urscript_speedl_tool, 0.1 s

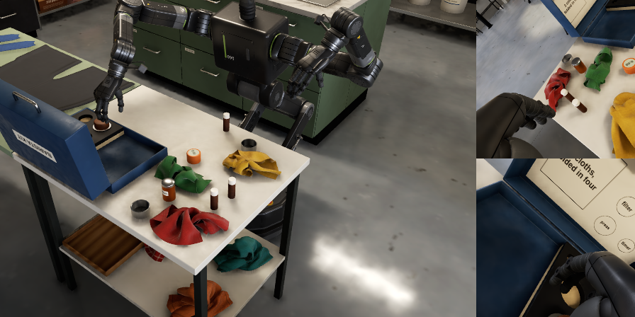R -419 933 1446, 0 100 0, -51 0 -86, 66, tips 15 6 125, 24 87 126, 6 88 126, -10 41 66, -22 39 60. L 227 710 1274, 0 100 0, 88 0 48, 96, tips 15 12 123, 21 -106 124, 4 -106 125, -13 -107 122, -28 -104 102. Base. Camera 1044, 2 61 79, 100 -3 0

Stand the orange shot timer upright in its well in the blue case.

speedl(in_tool([0.214, -0.033, -0.009, 0.06, 0.05, -0.31]), a=5) # right
rq_move(79) # right
set_thumb([0.000, 0.000, 0.000]) # right
set_index([0.000, 0.000, 0.000]) # right
set_middle([0.000, 0.000, 0.000]) # right
set_ring([0.000, 0.000, 0.000]) # right
set_little([0.000, 0.000, 0.000]) # right
speedl(in_tool([-0.002, 0.002, 0.001, 0.00, 0.00, 0.00]), a=5) # left
rq_move(0) # left
set_thumb([0.000, 0.000, 0.000]) # left
set_index([0.000, 0.000, 0.000]) # left
set_middle([0.000, 0.000, 0.000]) # left
set_ring([0.000, 0.000, 0.000]) # left
set_little([0.000, 0.000, 0.000]) # left
set_base([0.000, 0.000, 0.00])
